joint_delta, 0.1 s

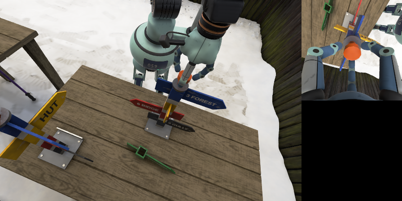R joints -6 2 106 -1 65 -147, 397 44 420, -1 0 -100, -89 45 1, 50, tips 0 -33 147, 29 17 146, -28 17 147. Torso joints 276. Base. Camera 674 -98 727, -51 10 -86, -1 99 13

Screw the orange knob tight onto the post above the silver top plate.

R500499501500498317501t500500500i500500501m500499500
